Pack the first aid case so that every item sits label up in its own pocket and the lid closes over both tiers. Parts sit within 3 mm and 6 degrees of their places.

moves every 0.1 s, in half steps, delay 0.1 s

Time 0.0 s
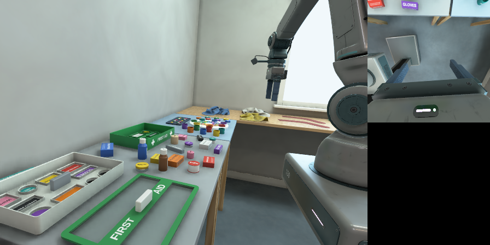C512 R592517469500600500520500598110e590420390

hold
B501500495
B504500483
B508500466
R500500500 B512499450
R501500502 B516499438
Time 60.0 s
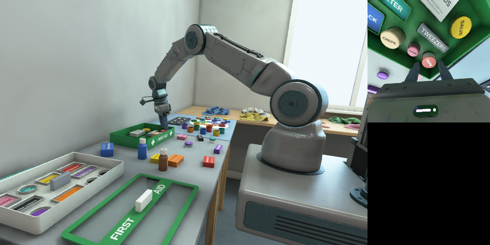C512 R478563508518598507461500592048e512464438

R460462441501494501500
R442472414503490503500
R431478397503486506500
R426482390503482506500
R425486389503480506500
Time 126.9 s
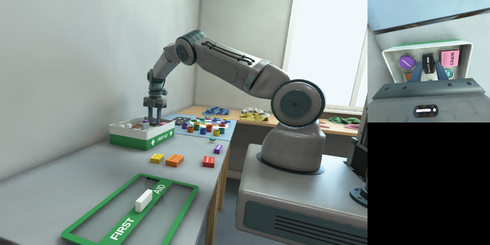C512 R465557510500600499593500462048e505473436

R550454488500498500500
R587464480
R616480473500496500500
R631498468
R633510468500496500500
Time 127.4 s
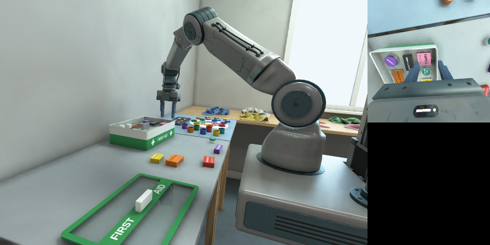C512 R489550505500600500593500464048e513454429

R631522468499494499500
R631526468499494499500
R629534469499496499500
R626538469500496500500
R612540472
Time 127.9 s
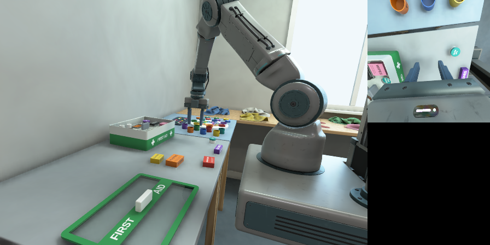C512 R523558496499600499595500469048e527443429

R595538477501498499500e529494516
R567532482
R540522489499498499500
R518510496
hold
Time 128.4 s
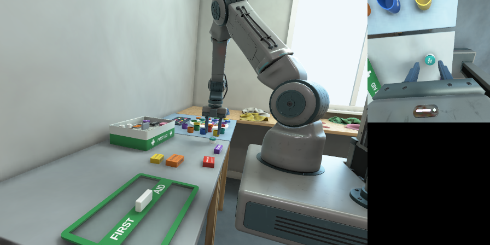C512 R538565493500600499595500470048e532442432

hold
hold
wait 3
R500510500
R501520499
R501526499500502500500
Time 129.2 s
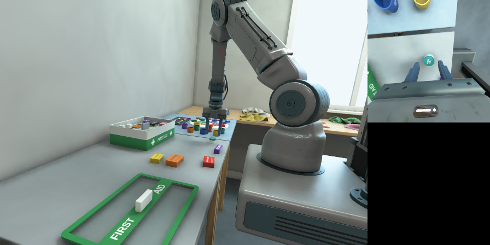C512 R539567492500600499595500470048e532443433

R500528500
R499526501
R500522500
R500512500
hold
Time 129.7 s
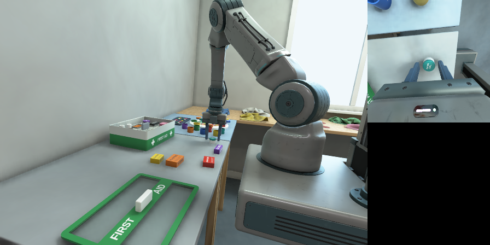C512 R539573492500600499595500469048e531446437

hold
R500500500500500500481
hold
hold
hold
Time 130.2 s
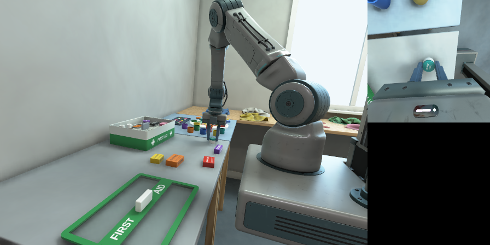C512 R539573492500600499595500469031e531446437

hold
R500500500500500500497
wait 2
R500488500
R497472500
R480458500
R459452501
R426448502500502500500
R404446504
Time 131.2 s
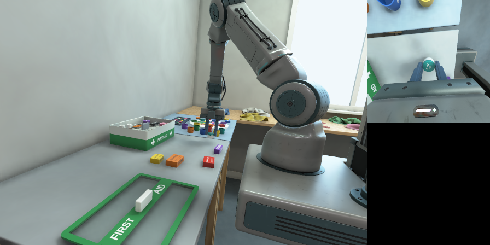C512 R533564493500600499595500469031e529442430

R388448506500504500500
R385454506500504500500
R383460506500504500500
R381466504500506500500
R380472505
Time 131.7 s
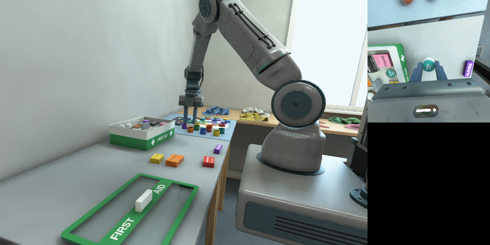C512 R503551494500600499594500466031e518445422

R383480505500504500500
R394492506500504500500
R411502503
R441512502
R465514501501500501500
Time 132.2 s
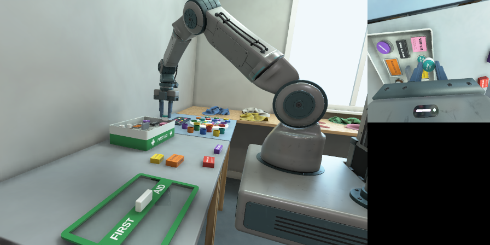C512 R476548495501600499593499463031e508454422

R486510500
hold
hold
R500500500
hold
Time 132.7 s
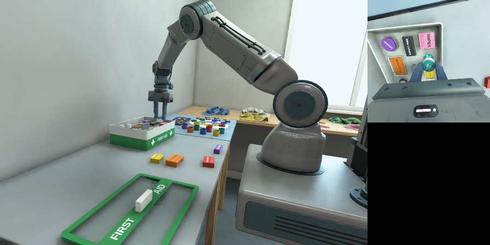C512 R473550495500600500593500463031e507456422

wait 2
R500512500
R499526501e489514503
R499534501e487518504
R500532500e490514504
R501526499
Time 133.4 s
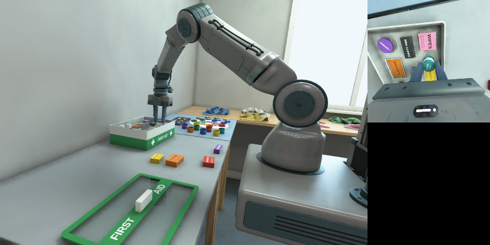C512 R473556495500600500593500463031e505459423

R500520500
R499512501
R500506500
hold
hold
R500502500500500500509
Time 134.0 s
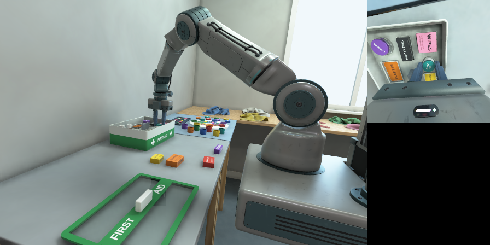C512 R473559495500600500593500463031e504460424

hold
hold
hold
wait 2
R500482500
R500462497
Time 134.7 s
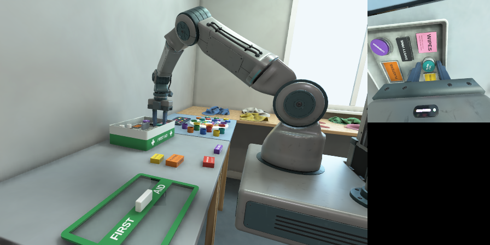C512 R473560495500600500593500463040e505459423

R502446487
R503442469500500500510
R507452432500498500500
R508468397500496500500
R510488373500494500500
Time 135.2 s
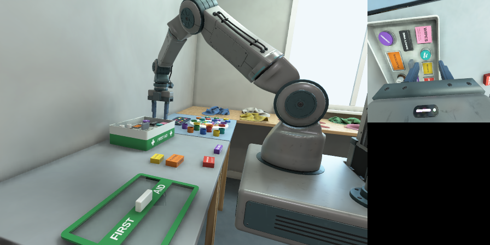C512 R474547485500600500593500463050e509447412

R510506367499492499500
R512522366499490499500
R510532367499490499500
R510544370499492499500
R509554377500492500500
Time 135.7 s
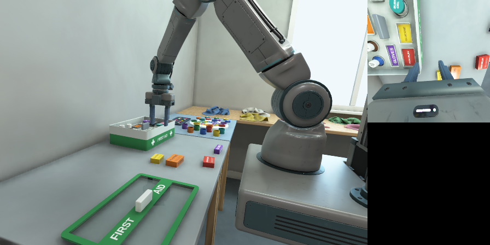C512 R477551450500600500596500471050e515436393

R509560394
R507558412499496501500e486508469
R504548441497498500500e483512480
R502534465
R503516486
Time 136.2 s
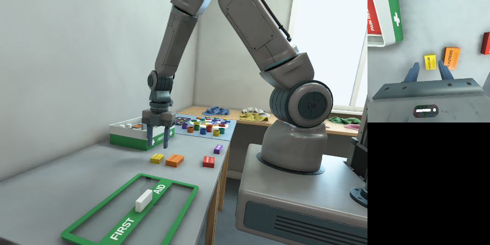C512 R479565427500600500597500474050e513437386

R501504496
hold
hold
hold
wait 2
R500514500
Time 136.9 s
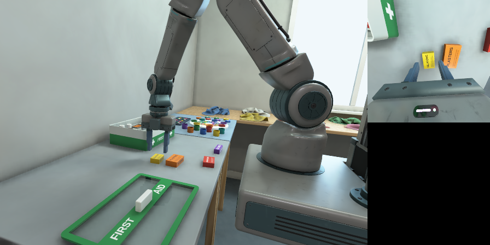C512 R479566426500600499597500474050e513437386

R500528500
R499534501
R499532501
R500520500
hold
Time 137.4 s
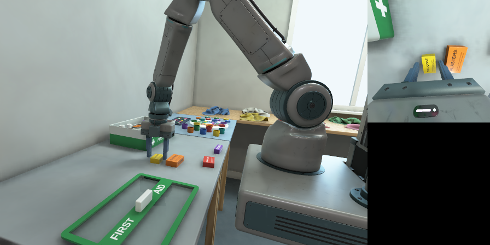C512 R479573426500600499597500474050e508441388

hold
R500498500500500500482
R500500500
hold
R500500500500500500497
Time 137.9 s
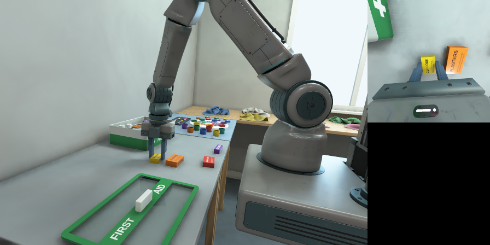C512 R479573426500600499597500474033e508441388

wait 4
R501484501
R500466506
R495440527
R489422552500502500500
R483418578500504500500
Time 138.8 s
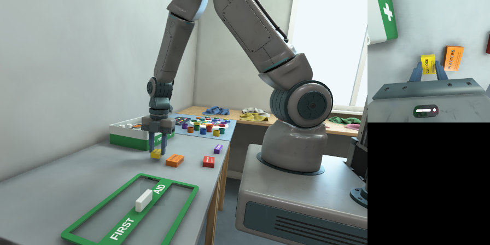C512 R478564430500600499597500474033e514436387

R480426597500506500500
R479440610500508500500
R477454617500510500500
R476470621500510500500
R476484621500510500500
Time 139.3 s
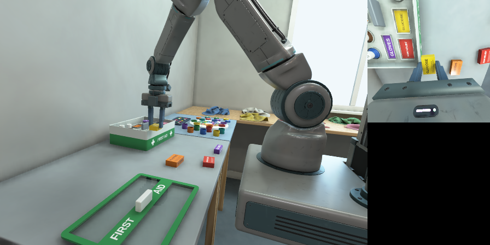C512 R473548457500600499595500468033e512440399

R477504609500508500500
R480518589500506500500
R486522561
R492518535
R497510514
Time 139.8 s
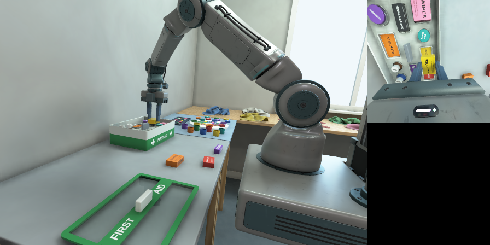C512 R468550480501600498593499463033e505452413

hold
hold
hold
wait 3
R500512500
R501526499499502501500
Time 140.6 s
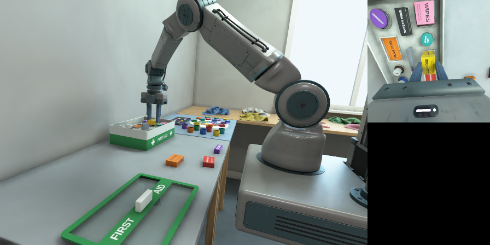C512 R467551481500600499593499463033e505452413

R501532499
R501530501
R501526501
R500520500
R500512500
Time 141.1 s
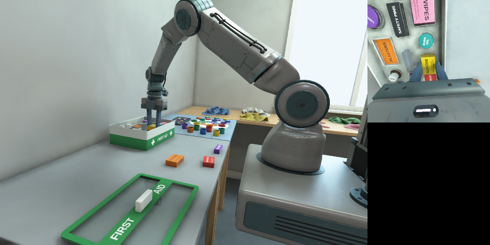C512 R468559481500600498592500462033e503455415

R500508500
hold
hold
R500500500500500500509
hold
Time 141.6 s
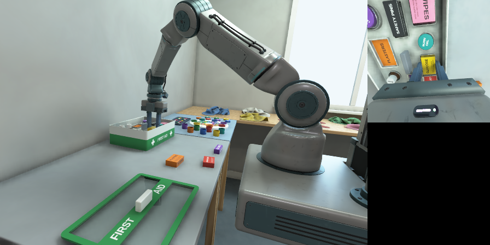C512 R467560481500600498592500462038e503456415

hold
hold
R500484500
R500466497
R503450492
R509444483500500500516
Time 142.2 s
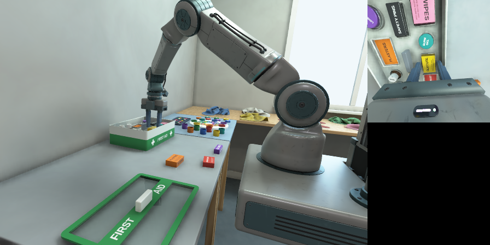C512 R467556480500600498592500462042e505453414

R523456458e522456456
R536476426
R545500400
R551516389
R554528386501498499500
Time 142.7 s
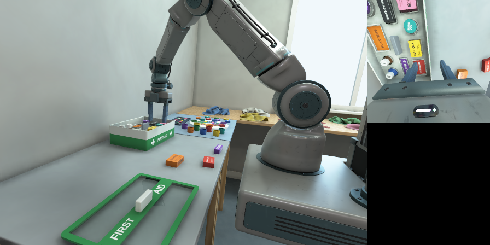C512 R476549464499600498592500462058e513439400

R555534385
R555542388
R552546393
R545546403
R539540417
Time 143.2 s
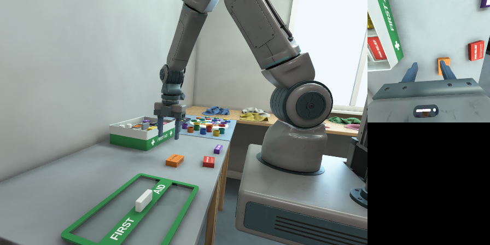C512 R490560434500600500593500463058e521432388

R528530442
R516522468
R506512486
hold
hold
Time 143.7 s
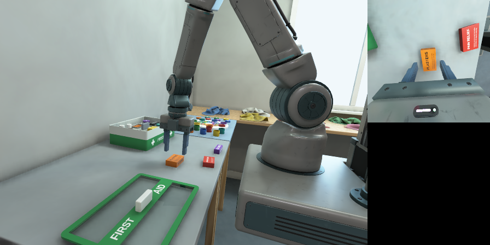C512 R495566424500600499593500463058e521431387

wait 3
R500500500
hold
hold
R500514500
R500530500
R500536500
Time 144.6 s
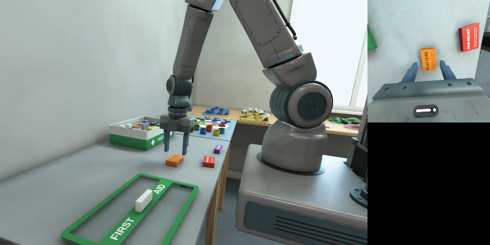C512 R495568424500600499593500463058e519433388

R500532500
R501520501
hold
R500500500
R499500499500500500481
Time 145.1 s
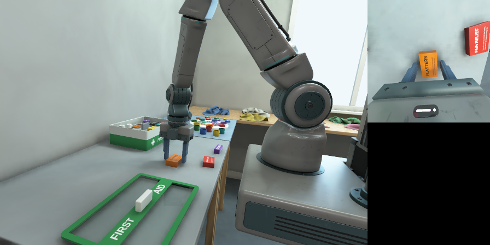C512 R495573424500600499593500463058e516435391

R500500500
hold
hold
hold
hold
R499482501
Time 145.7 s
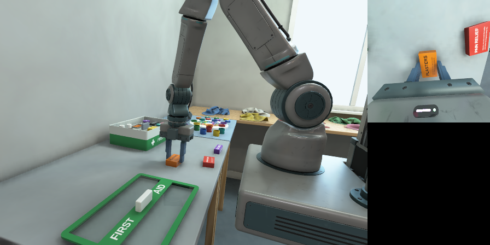C512 R495573424500600499593500463041e516435391

R494462508
R481438529
R467424552
R451424579
R441434594
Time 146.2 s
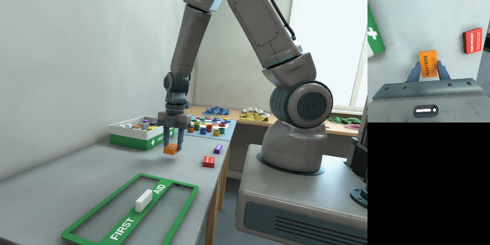C512 R490559431500600499593500463041e521431388

R435450605
R431462609
R429472611e447550549
R428480612
R428486612
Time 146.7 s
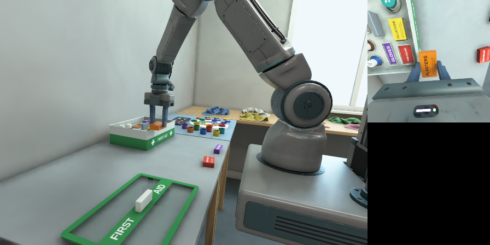C512 R472548459500600499593499463041e509442399

R428492612
R426500614
R426506611
R434514601500502503500
R445518587
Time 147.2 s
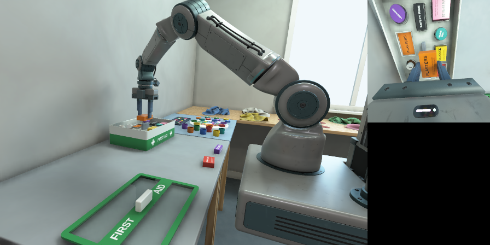C512 R453548488501600499593499462041e500465422

R461518560
R474514536
R487506515
hold
R499498501
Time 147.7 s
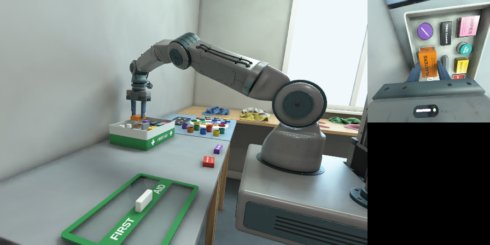C512 R446551500500600498592500462041e499478432

hold
hold
hold
hold
R499512501
R497526500
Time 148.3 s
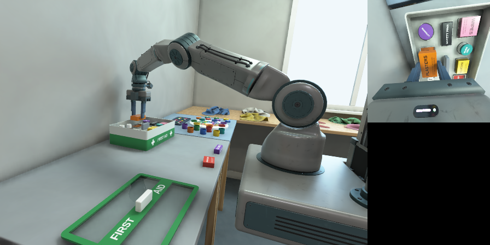C512 R446552500499600499592500462041e499478432

R497534500497500500500
R499532499
R501526501
R501520499
R500512500
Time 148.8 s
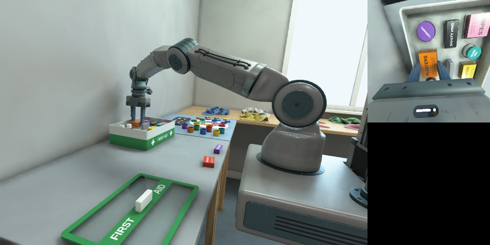C512 R446559500499600497592500462041e498482433

R500508500
hold
hold
R500500500500500500506
hold
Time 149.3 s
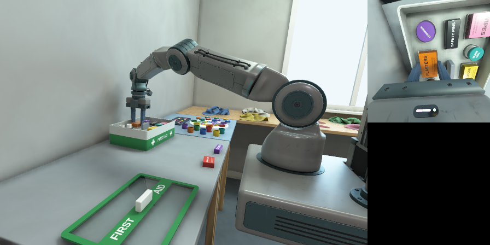C512 R446560500499600498592500462047e498482433

hold
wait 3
R500482500
R501462499
R510448496
R524448490500500500493
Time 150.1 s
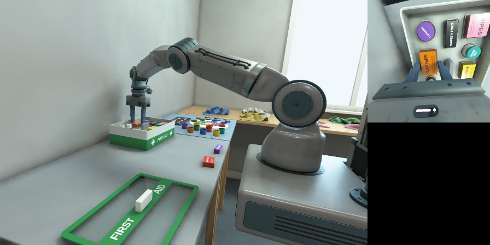C512 R446555500499600498592500462047e499479432

R558458477
R591472464e519400439
R615488452e529396435
R625504448501500499500
R631514448
